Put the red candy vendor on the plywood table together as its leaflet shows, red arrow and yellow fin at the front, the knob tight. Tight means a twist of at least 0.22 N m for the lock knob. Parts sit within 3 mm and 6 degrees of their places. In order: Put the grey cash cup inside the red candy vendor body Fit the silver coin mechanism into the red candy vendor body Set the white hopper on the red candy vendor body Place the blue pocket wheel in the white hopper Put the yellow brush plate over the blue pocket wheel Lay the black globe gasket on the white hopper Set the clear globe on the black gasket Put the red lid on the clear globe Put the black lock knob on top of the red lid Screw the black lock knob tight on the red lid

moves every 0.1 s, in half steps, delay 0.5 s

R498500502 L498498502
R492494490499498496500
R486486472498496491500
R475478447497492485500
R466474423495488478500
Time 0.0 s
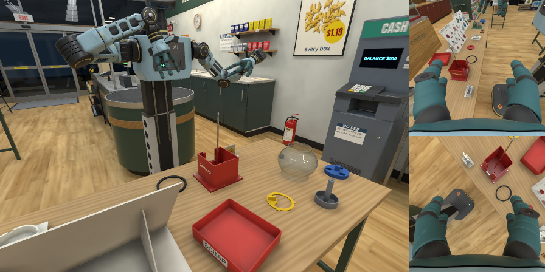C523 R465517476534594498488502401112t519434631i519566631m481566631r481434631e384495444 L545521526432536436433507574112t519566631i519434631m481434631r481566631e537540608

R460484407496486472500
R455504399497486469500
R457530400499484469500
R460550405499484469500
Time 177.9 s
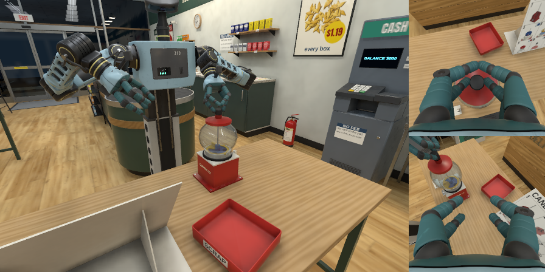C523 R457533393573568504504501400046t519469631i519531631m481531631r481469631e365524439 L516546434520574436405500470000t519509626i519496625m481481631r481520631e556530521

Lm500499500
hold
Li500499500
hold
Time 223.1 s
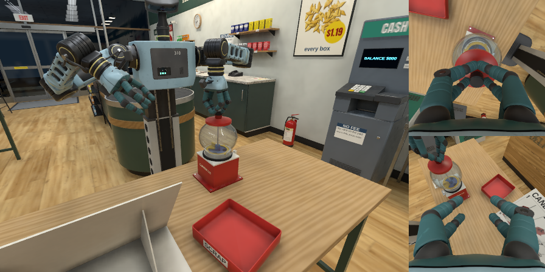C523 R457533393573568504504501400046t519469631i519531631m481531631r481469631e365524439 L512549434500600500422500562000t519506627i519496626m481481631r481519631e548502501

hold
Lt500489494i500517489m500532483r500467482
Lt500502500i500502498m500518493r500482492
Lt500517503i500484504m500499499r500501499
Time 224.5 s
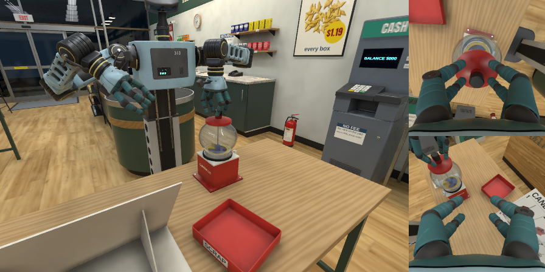C523 R457533393573568504504501400046t519469631i519531631m481531631r481469631e365524439 L512550434500600500429500570039t519528631i519473631m481471631r481529631e548503502

L500450508
L503432530
L507432559
L514444591e550470552
L517458615e560470571
L518470627
L516474625
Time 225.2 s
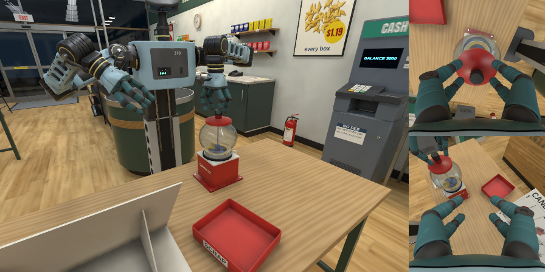C523 R457533393573568504504501400046t519469631i519531631m481531631r481469631e365524439 L512544435500600500429500570056t519536631i519465631m481464631r481536631e549499502

L513480606
L509484578
L506492546
hold
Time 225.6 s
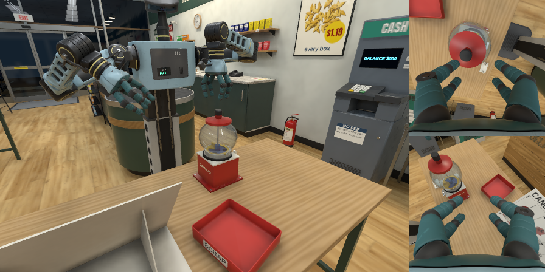C523 R457533393573568504504501400046t519469631i519531631m481531631r481469631e365524439 L514534451500600498429501571059t519538631i519462631m481462631r481538631e560495515

hold
hold
hold
hold
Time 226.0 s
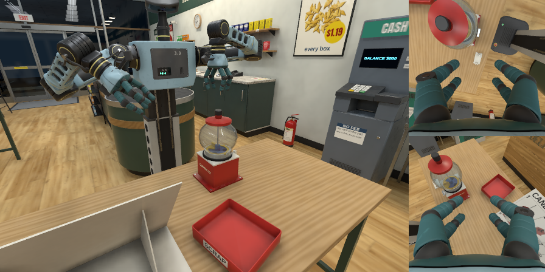C523 R457532394573568504504501400046t519469631i519531631m481531631r481469631e365524439 L516531467500600498429501571059t519538631i519462631m481462631r481538631e565494524

hold
hold
hold
hold
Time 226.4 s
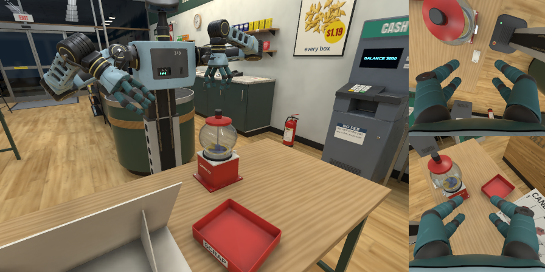C523 R457533393573568504504501400046t519469631i519531631m481531631r481469631e365524439 L516531469500600500429500570059t519538631i519462631m481462631r481538631e566494526

hold
hold
hold
hold
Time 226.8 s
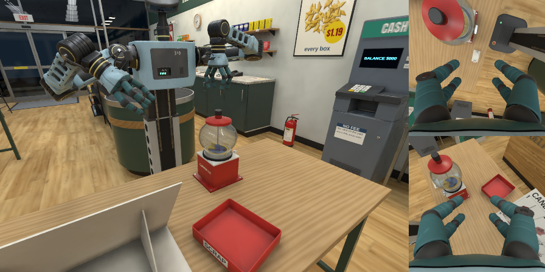C523 R457533394573568504504501400046t519469631i519531631m481531631r481469631e365524439 L516531469500600500429500570059t519538631i519462631m481462631r481538631e566494526

hold
hold
hold
hold
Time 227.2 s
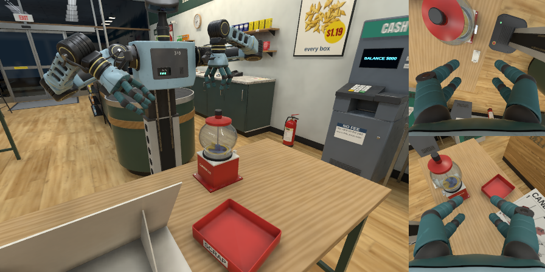C523 R457533393573568504504501400046t519469631i519531631m481531631r481469631e365524439 L516531469500600500429500570059t519538631i519462631m481462631r481538631e566494526

done
